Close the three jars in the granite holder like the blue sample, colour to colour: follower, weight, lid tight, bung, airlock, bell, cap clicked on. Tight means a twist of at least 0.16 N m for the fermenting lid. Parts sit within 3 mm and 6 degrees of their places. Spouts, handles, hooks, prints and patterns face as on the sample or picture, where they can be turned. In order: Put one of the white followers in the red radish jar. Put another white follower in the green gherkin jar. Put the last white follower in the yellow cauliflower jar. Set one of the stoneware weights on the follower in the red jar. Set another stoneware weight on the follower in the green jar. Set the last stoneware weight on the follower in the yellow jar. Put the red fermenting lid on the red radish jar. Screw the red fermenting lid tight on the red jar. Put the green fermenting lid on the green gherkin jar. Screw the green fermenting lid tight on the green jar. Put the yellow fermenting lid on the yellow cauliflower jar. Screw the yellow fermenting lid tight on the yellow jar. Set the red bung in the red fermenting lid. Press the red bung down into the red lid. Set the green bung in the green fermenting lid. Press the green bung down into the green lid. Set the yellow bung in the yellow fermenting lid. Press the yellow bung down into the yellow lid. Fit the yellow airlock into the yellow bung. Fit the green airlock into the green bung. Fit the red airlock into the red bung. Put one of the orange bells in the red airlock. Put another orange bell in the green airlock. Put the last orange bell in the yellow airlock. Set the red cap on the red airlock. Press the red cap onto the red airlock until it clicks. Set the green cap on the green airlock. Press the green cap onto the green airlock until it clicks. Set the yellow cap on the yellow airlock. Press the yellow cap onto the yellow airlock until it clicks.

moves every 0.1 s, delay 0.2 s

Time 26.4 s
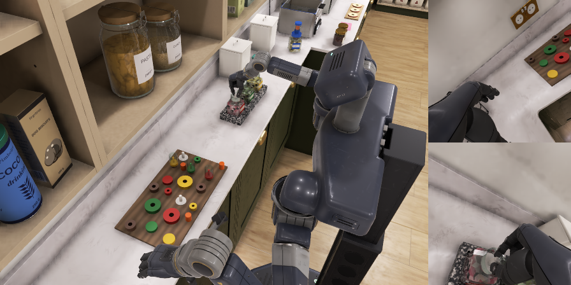C543 R524728579500600500429500570003t515533625i516559626m506545562r490542556l478542551e618692543 L474696347500600500590500456096t515512623i521394624m504394625r487393622l472396602e538704310

Rt500496500i499507500m500499505r500500503l501498504
Rt500498500i499508500m500499504r500499503l500499503
Ri499508500m500499508r500498507l501498506
Ri499508500m500500505r500500504l500499503
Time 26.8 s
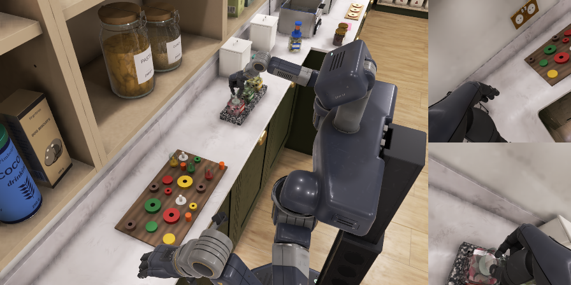C543 R524728579500600500429500570006t515531624i516559625m507544565r490542557l478541553e618692543 L474696347500600500590500456096t515512623i521394624m504394625r487393622l472396602e537704310

Ri498509501m500501504r500500503l500500503
Rt499496500m500500502r500500502l500500502
Rt500498500i499509502m500500504r500499504l501499503
Rt500502500i500502501m500499502r500499502l501499501
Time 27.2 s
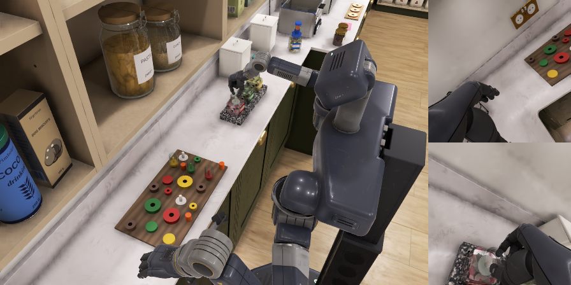C543 R524728579500600500429500570005t515532624i516561624m507544571r490541563l478540557e618692543 L474696347500600500590500456096t515512623i521394624m504394625r487393622l472396602e537704310

Rt501507498i501496499m500500498r500500498l501500498
R501499500t501508498i501494499m500500498r500500498l501500498
R501493500t500503499i500498500
R501486498t499494501i499504501m500500501r500500502l500500501e500490502
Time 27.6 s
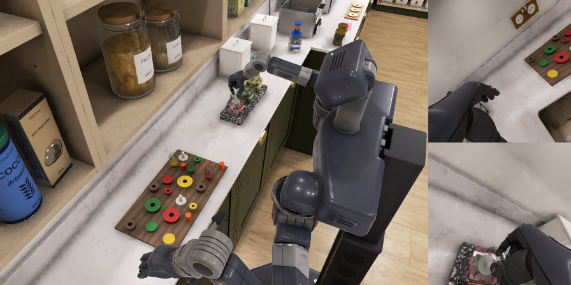C543 R524728579500600500429500570000t516537623i516559623m507544572r490540564l479539558e618692543 L474696347500600500590500456096t515512623i521394624m504394625r487393622l472396602e537704310

R499476494t499489502i499508502m499500502l500500502e499485503
R497469487500499500500t499490502i499507502r500500502e496482504
R491474472500497500500i499504501m500500502e493486504
R486485458500496500500m500500501r500500501e489490504
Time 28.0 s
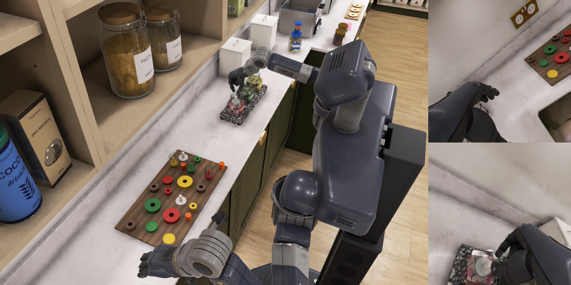C543 R523720578500600500429500570007t515532623i516563625m506544573r490540565l479539559e617686544 L474696347500600500590500456096t515512623i521394624m504394625r487393622l472396602e538704310

R483492452500496500500e487494504
R483495451500496500500e483496504
R483496451500495500500e480496504
R483497451499495500500e478494505
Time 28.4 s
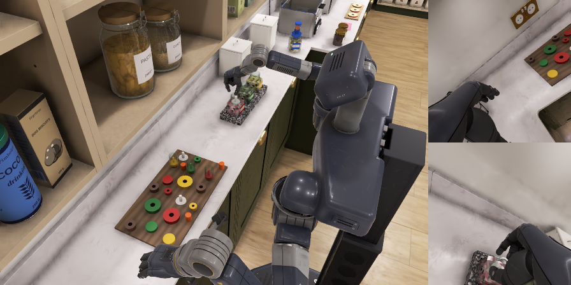C543 R517714559500600500425500566012t515528624i515566625m506544574r490540566l479539559e612683546 L474696347500600500590500456096t515512623i521394624m504394625r487393622l472396602e538704310

R483497451499496500500e472491504
R483495451500496500500e468490503
R483495451500495500500e466492502
R482497452499495500500e463493500
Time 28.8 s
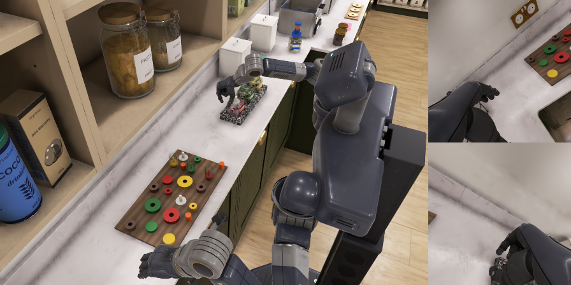C543 R508712537500600500421500561012t515528624i515566625m506544574r490540566l479539559e600679548 L474696347500600500590500456096t515512623i521394624m504394625r487393622l472396602e538704310

R477495455500495500500e457490497
R472495459500495500500e454492494
R466495467500495500500e455493491
R462495476500495500500e459494489
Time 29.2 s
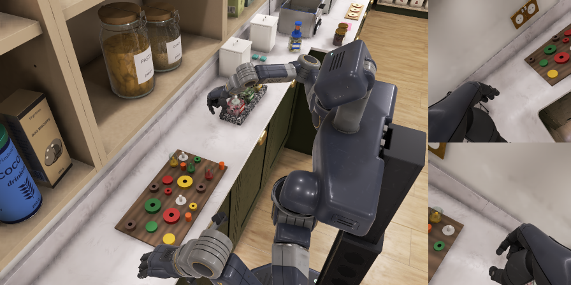C543 R499710517500600500416500555012t515528624i515566625m506544574r490540566l479539559e581675547 L474696347500600500590500456096t515512623i521394624m504394625r487393622l472396602e538704310

R467496485500495501500e470496490
R473498492499496501500
R472501496499497500500
R467507496500497501500
